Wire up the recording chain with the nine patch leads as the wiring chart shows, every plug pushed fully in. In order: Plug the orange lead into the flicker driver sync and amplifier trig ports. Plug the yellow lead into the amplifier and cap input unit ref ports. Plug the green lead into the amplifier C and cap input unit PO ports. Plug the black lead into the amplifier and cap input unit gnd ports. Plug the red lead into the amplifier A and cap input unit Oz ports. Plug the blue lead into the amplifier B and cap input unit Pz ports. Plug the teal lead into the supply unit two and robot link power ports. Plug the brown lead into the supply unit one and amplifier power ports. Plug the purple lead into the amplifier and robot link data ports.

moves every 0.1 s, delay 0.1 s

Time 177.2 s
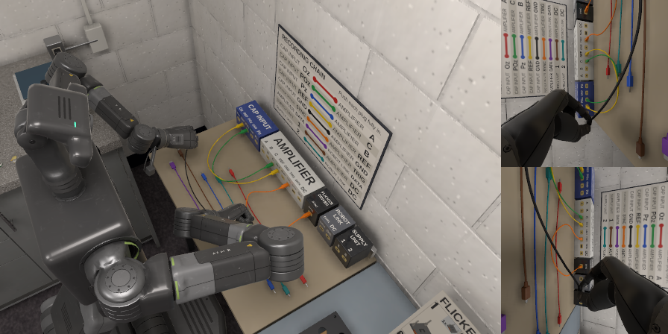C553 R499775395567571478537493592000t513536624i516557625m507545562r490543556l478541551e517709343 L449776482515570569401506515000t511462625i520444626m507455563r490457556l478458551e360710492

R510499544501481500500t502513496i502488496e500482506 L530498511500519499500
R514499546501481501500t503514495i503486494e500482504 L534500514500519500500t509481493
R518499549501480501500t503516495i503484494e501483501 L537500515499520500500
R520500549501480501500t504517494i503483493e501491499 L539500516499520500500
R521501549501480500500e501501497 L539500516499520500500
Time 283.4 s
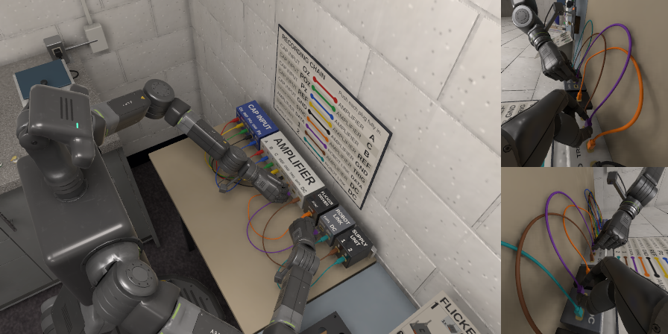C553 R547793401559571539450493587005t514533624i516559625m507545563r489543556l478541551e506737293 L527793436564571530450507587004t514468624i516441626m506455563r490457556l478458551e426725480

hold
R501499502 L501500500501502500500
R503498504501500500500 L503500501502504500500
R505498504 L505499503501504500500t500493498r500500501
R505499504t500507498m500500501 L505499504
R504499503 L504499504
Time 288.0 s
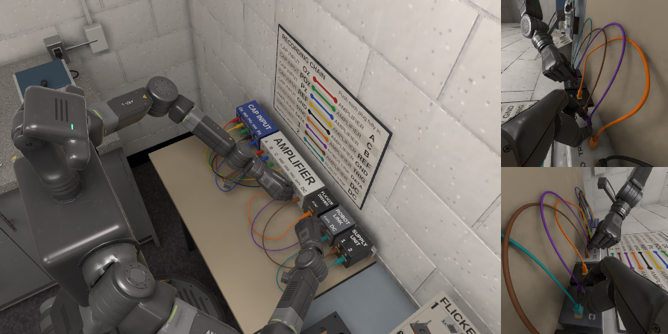C553 R551793403554570546450482585002t514535623i517558625m507545563r489543556l478542551e505742296 L532793439565571528455507589002t514466624i516442625m506455562r490457556l478458551e431721478

R510499503
L506500508
hold
Lt502465483i507535480
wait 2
R504500501t502518494i502482493 L504499506t501481493i503519492
R501500500t500501500i500499500 L501499504t501500500i499500500
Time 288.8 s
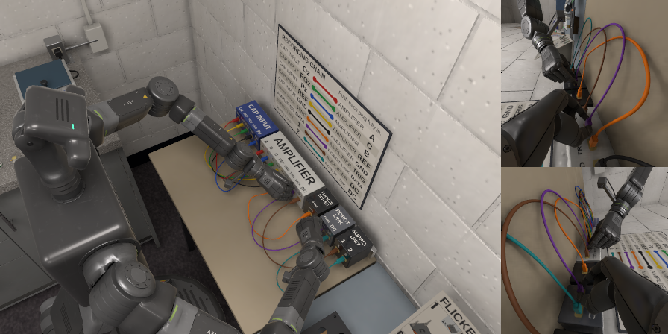C553 R552793403554570546450482585002t514535623i517559625m507545563r489543556l478542551e505742296 L532793439565571528455507589002t514466624i516442625m506455562r490457556l478458551e431721478

R500500500t500499500i500501500 L500499502t500501500i500499500
R499500500t501499500i501501500 L499499501t500502500i500499500
Rt500498500i500501500 L498500501t499502500
R498497499t500497500i500501500 L497497500t500503500i500499500
R496485497t500496500i500501499 L494485500i500498499
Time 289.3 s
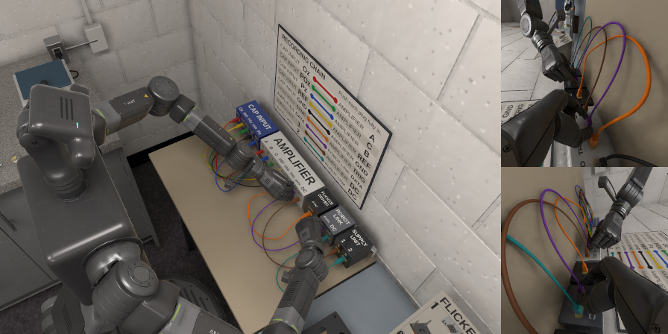C553 R552793403555570546451482585005t513534623i516562626m507545563r489543556l478542551e505741295 L532793439565571528454506589006t514468624i516438626m506455562r490457556l478458551e430721479

R491472493t501496500 L488472499t500502500
R482465486m500500501r500500501l500500501 L474466498m500500501r500500501
R471468478t501496500i499504500m500499505r500498503l501498503 L461468497t500503500i499496500m500500502r500502504l500500503
R464472473t501491501i499510501m500499506r500499503l501497504 L451472496t500509500i499491500m500501507r500501503l501502505
R460476470t501486501i499515501m499500506r500498506l500499504 L446476496t500514500i499486500m500501504r500502506l500501503
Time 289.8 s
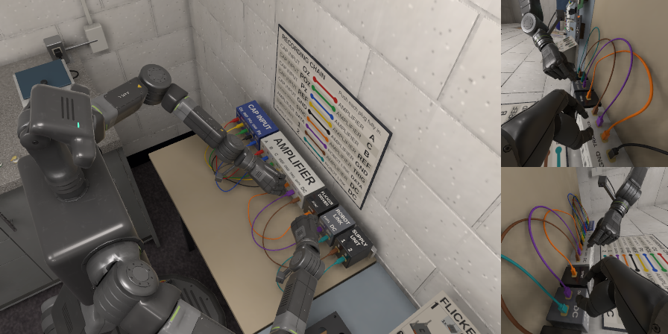C553 R548783399555570546451483585010t514529623i516563625m507545563r489543557l478542552e506732285 L525783438565571529454506589010t514471624i516436625m506455563r490457557l478458551e423714486

R461484470t500487501i499513501m499500506r500500504l500500502 L446485496t501513500i500487500m500501507r500501505l500502504e460494517
R464490473t500492500i500508500m500500505r500500504l500500502 L451490497m500500505r500501505l500502503
R474492481r500500502 L464492497m500500505r500500502l501501503
R483491488r500500502l501500502 L478491498r500500502
R492493494 L490493499l500500501
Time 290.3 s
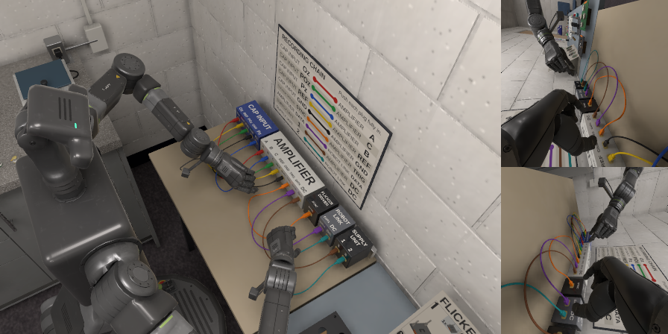C553 R528774384555570546451482585033t515514624i515580626m506544573r490541564l478540557e499724269 L498774436565570529454506589033t515486624i515420625m507456573r490460565l479461558e404711494

R496496497r500500501l501500502 L495496500l500500501
R498498499r500499501
hold
Rl500499501
L499499500
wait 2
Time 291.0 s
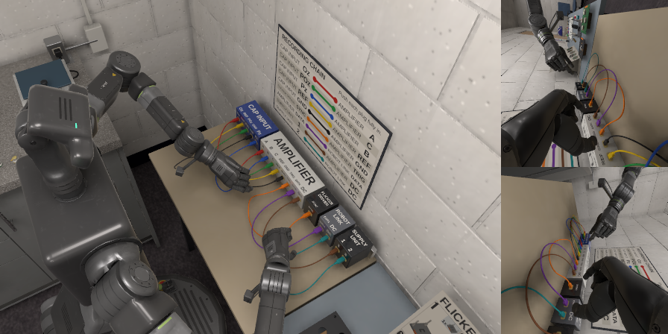C553 R526772382555570546451482585034t515513624i515580626m507544574r490540566l478539560e498723266 L495772436565571528454506589034t515487624i515420625m506456574r490460566l479461559e401710494

hold
R500499500
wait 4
R500499501
hold
hold
hold
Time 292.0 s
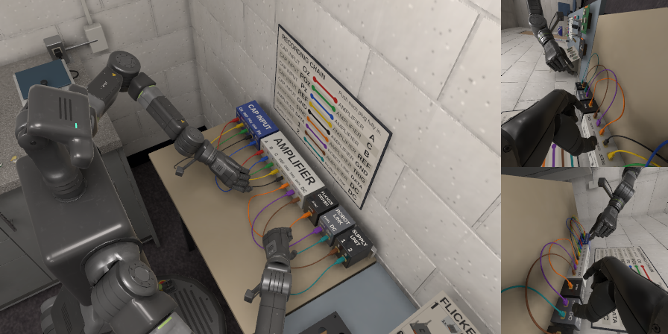C553 R526772382555570546451482585034t515513624i515580626m507544574r490540566l478539560e498723266 L495772436565571529454506589034t515487624i515420625m506456574r490460566l479461559e401710494

hold
hold
hold
hold
hold
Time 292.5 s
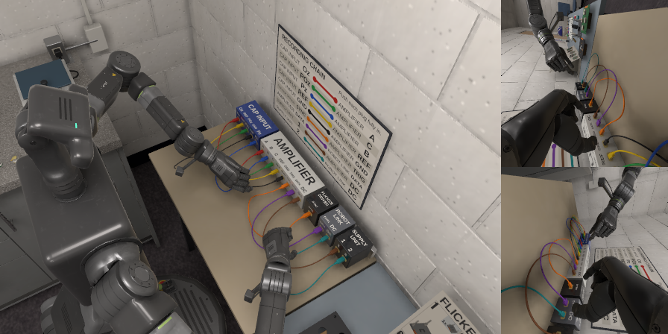C553 R526772382555570546451482585034t515513624i515580626m507544574r490540566l478539560e498723266 L495772436565571528454506589034t515487624i515420625m506456574r490460566l479461559e401710494

hold
hold
hold
hold
hold
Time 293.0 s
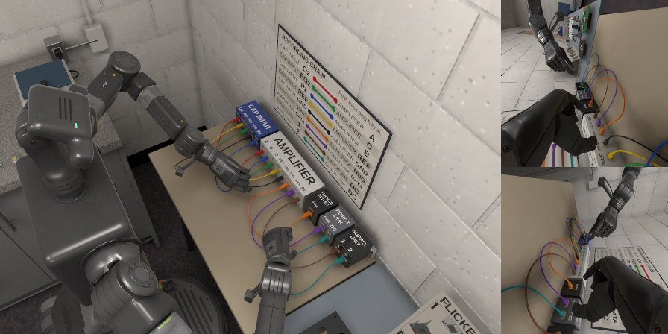C553 R526772382555570546451482585034t515513624i515580626m507544574r490540566l478539560e498723266 L495772436565571528454506589034t515487624i515420625m506456574r490460566l479461559e401710494

done
